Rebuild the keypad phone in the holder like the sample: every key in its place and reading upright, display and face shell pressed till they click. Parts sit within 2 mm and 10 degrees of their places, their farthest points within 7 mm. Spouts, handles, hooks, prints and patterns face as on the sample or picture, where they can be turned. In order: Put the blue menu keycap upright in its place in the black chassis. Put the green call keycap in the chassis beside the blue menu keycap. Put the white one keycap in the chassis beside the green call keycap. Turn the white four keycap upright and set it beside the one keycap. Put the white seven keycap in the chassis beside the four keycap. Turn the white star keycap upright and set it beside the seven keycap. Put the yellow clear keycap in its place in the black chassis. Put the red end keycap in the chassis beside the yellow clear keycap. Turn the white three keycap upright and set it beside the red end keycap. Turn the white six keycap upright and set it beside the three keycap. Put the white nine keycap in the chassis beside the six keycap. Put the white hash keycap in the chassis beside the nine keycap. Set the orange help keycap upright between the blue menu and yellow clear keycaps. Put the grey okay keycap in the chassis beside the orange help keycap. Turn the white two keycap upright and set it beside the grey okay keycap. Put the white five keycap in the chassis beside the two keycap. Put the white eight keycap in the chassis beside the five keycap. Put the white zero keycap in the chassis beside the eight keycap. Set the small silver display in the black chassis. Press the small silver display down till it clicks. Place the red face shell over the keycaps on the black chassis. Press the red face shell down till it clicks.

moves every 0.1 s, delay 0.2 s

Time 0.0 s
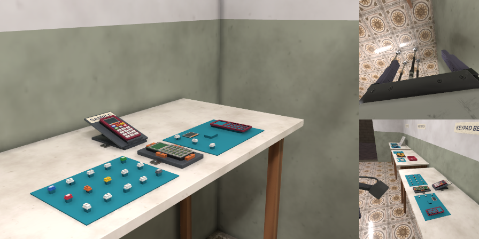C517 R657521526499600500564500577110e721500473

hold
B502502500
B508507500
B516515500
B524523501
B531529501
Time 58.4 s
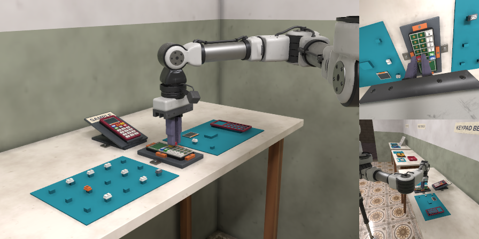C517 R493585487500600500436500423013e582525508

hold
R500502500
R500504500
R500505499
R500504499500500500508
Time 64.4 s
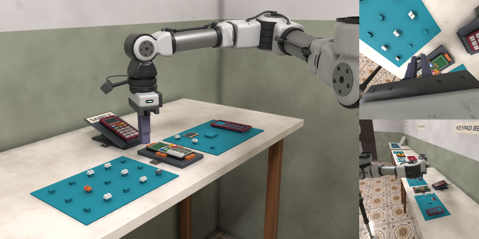C517 R479578473500600500484500599013e564514505

R533508523500548500500e538496504
R527510520500541500500e530498502
R518511514500529499500e518500501
R512512508500518499500e511502501
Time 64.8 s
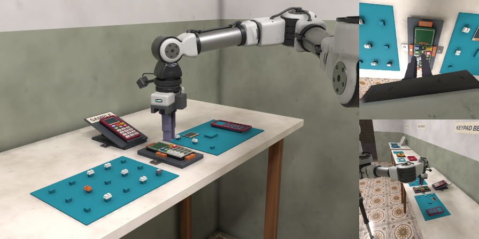C517 R492581483499600500551500586013e580512507

R505510504500508500500
R502507501
R500504500
hold
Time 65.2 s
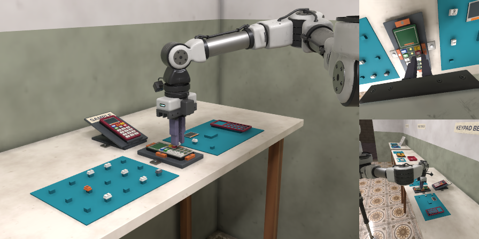C517 R495585485500600500564500577013e583513507

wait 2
R501501500
R501502499
R501503499
R500503500
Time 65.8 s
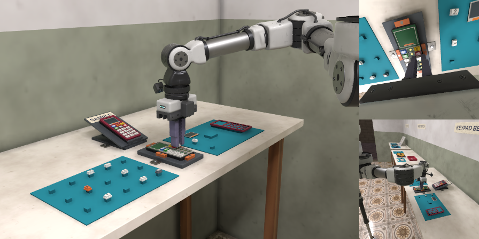C517 R495586485500600500564500577013e583514507

R500503500
R500503500500500500508
hold
hold
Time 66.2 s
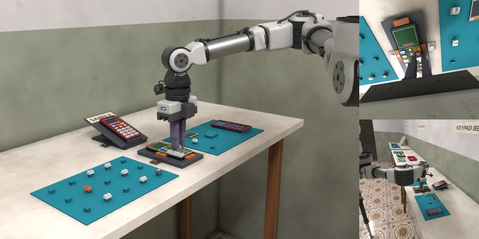C517 R495586485500600500564500577013e583514507

hold
hold
hold
hold
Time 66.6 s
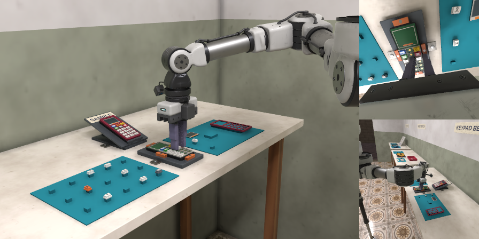C517 R495587485500600500564500577021e583514507

hold
R500496500
R500493500500501500500
R501490502500505500500
R502489505500510500500
R505489509500518500500e507491498
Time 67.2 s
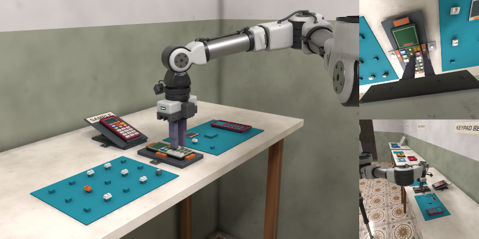C517 R495585485500600500565500576021e584513507

R507491512500526500500e510490498
R509493517500536500500e513491498
R511495520500542500500e513490497
R512498521500545500500e514492497
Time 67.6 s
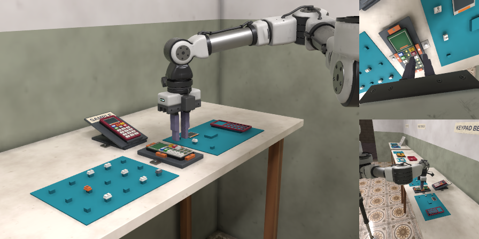C517 R497581488500600500581500559021e586510506

R512501521500545500500e513493497
R512504521500545500500e512495498
R512506521500544500500e511496498
R511508518500540500500e509497498
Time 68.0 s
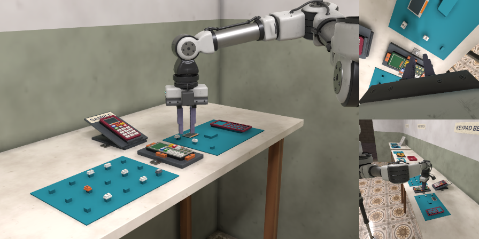C517 R502581498500600500600500493021e593507505

R509510515500533500500
R506511510500523500500
R504512506500514500500
R502511503500507500500
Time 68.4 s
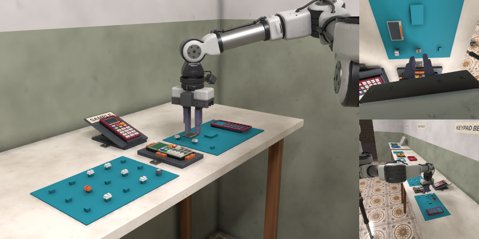C517 R507584505500600500583500444021e596507505

R501509501
R500507500
R500505500
hold
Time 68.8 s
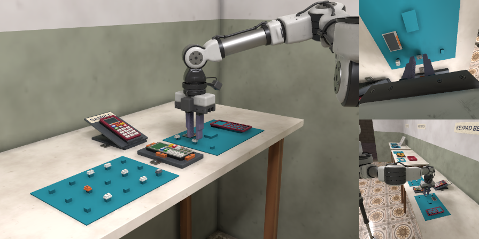C517 R507588506500600500577500436021e596508505

R500501500
hold
hold
R500500500500500500490
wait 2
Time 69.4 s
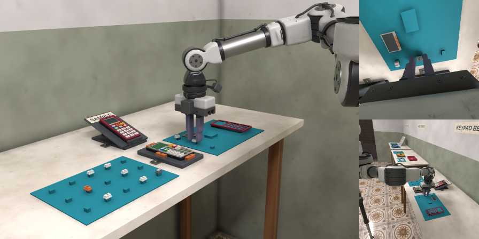C517 R507589506500600500577500437021e596509505

hold
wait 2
R500497500
R500493500
R499489498500496500500
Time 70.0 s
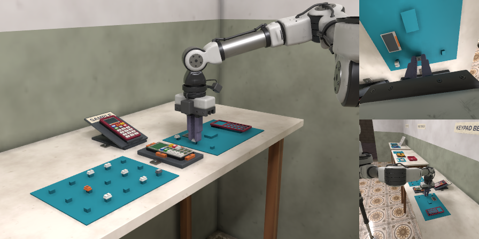C517 R507589506500600500577500437013e596509505

R498488495500490500500
R495488491500482500500e496493499
R494489486500473500500e494494499
R492489482500464500500e492497500
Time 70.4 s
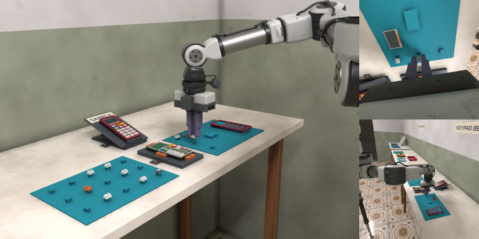C517 R507585505500600500583500444013e596507505

R491491478500458500500e491501501
R490493477500456500500
R490496477500455500500
R490499478500455500500e488508503
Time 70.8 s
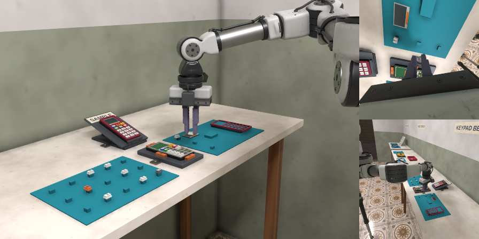C517 R503581497500600500600500493013e593507505

R490501478500455500500e486506502
R491504480500460500500e486506502
R493506483500467500500e489507502
R495509488500477500500e492508502
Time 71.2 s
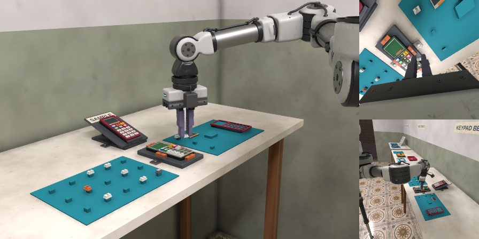C517 R499580488500600500584500554013e587510506

R497510493499486500500e494507501
R498509497500493500500e496505501
R500506499
R500503500
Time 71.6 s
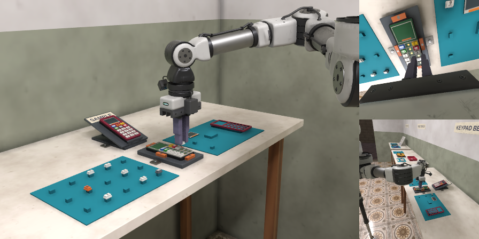C517 R497584483500600500565500576013e585512507

hold
R500501500
hold
hold
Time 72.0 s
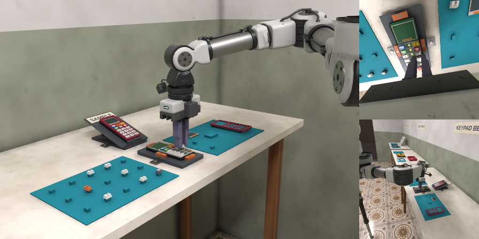C517 R497585483500600501564500577013e585513507

hold
R500502500
R500503500
R500504500
R500504500500500500508
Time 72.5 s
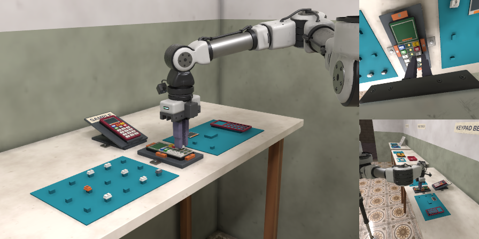C517 R497586483500600501564500577013e585513507

hold
hold
hold
hold
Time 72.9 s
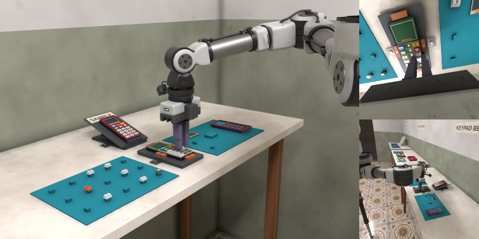C517 R498587483500600501564500577021e585514507

hold
R500496500
R499492502
R499486508500501500500
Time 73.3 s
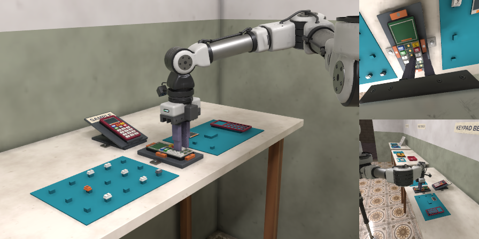C517 R497587483500600501564500577021e585514507

R499483517500503500500
R497486534500505500500e506495499
R495492550500507500500e502497499
R495501557500508500500
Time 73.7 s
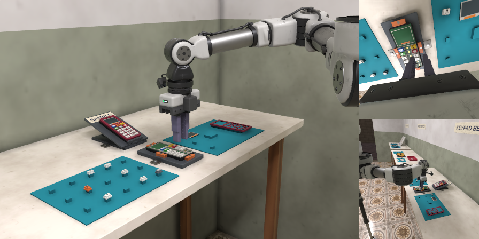C517 R497581490500600501567500574021e586512507

R495508555500508500500
R496515543500506500500
R497519527500504500500
R499517512501502500500
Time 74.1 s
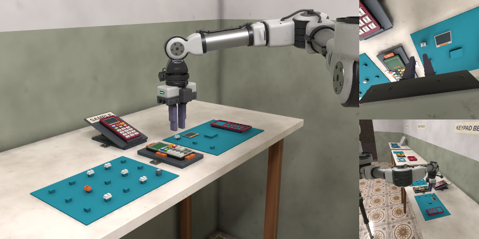C517 R495583512500600499574500567021e586515507

R499512504
R500507500
R500505499
R500503500e499499500
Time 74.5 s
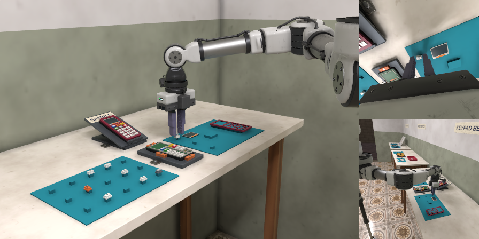C517 R494589515500600500576500565021e585518508

Re498498500
hold
hold
R500500500500500500490
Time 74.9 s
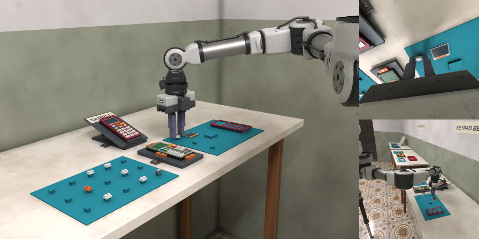C517 R494590515500600500576500565021e585518508

hold
hold
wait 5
R500497500
R500492498
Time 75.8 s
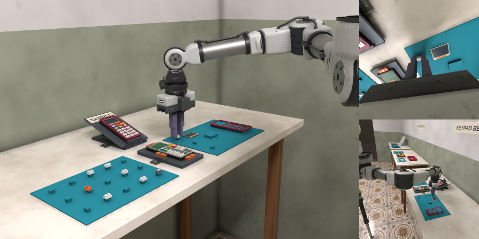C517 R494589515500600500576500565013e585518508

R501485491500499500500
R503480481500498500500
R506480464500495500500e508484497
R509484448499493500500e508485497
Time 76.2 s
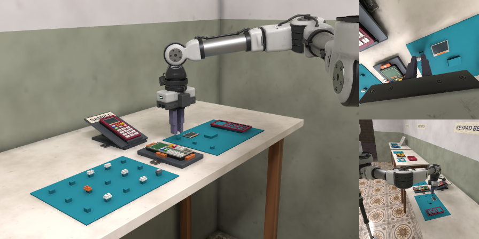C517 R495584511500600500575500566013e586515507

R510492440499492500500e506490498
R510500441499492500500e501495499
R508509454500493500500e497500500
R505515470499496500500e497504501
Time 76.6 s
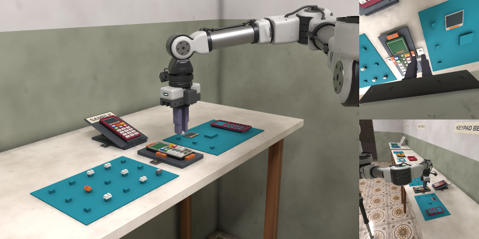C517 R499580489500600500567500574013e588511506

R502514486499498500500e496506501
R500509496
R499504500
hold
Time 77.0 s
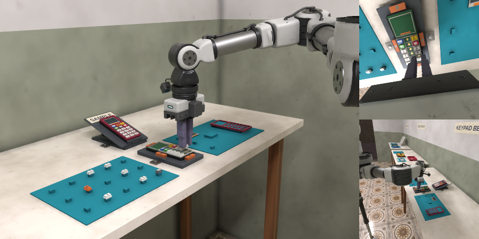C517 R500585481500600500564500577013e587512507

R500500500
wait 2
R501502500
R501504500
R500505500
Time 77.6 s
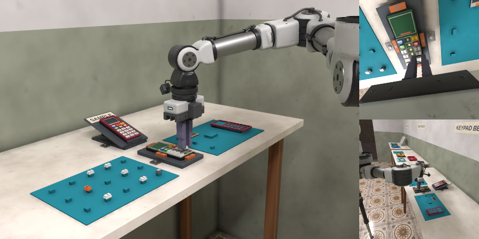C517 R500585481500600500564500577013e587513507

R500504500500500500508
hold
hold
hold
